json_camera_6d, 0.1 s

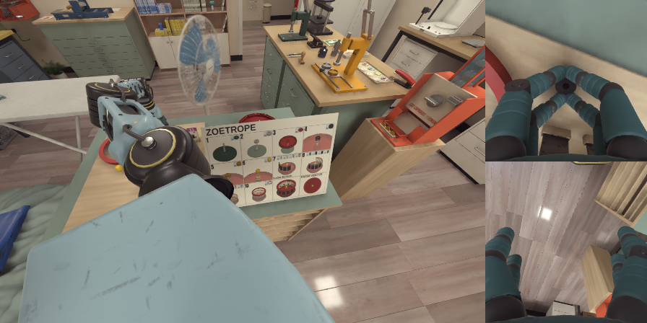R 425 212 178, 0 59 81, -52 -69 50, 112, tips 19 -66 131, 19 66 131, -19 66 131, -19 -66 131. L -405 -157 801, 0 58 81, 87 -40 29, 0, tips 18 5 131, 19 -7 131, -19 -6 131, -19 6 131. Base. Head 59 54. Camera 580, 0 -59 -81
{"right": {"position": [0.425, 0.212, 0.178], "rotation": [-0.854, 0.421, -0.307, -0.521, -0.690, 0.503], "gripper": 0.112, "thumb": [0.019, -0.066, 0.131], "index": [0.019, 0.066, 0.131], "middle": [-0.019, 0.066, 0.131], "ring": [-0.019, -0.066, 0.131]}, "left": {"position": [-0.405, -0.157, 0.801], "rotation": [-0.492, -0.707, 0.507, 0.871, -0.399, 0.288], "gripper": 0.000, "thumb": [0.018, 0.005, 0.131], "index": [0.019, -0.007, 0.131], "middle": [-0.019, -0.006, 0.131], "ring": [-0.019, 0.006, 0.131]}, "base": [0.000, 0.000, 0.000], "head": [1.023, 0.942]}

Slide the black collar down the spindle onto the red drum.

{"right": {"position": [0.425, 0.212, 0.178], "rotation": [-0.854, 0.421, -0.306, -0.521, -0.689, 0.504], "gripper": 0.112, "thumb": [0.019, -0.066, 0.131], "index": [0.019, 0.066, 0.131], "middle": [-0.019, 0.066, 0.131], "ring": [-0.019, -0.066, 0.131]}, "left": {"position": [-0.405, -0.156, 0.802], "rotation": [-0.493, -0.706, 0.509, 0.870, -0.399, 0.289], "gripper": 0.000, "thumb": [0.018, -0.002, 0.129], "index": [0.019, 0.003, 0.128], "middle": [-0.019, 0.002, 0.127], "ring": [-0.019, -0.002, 0.127]}, "base": [0.000, 0.000, 0.000], "head": [1.021, 0.941]}
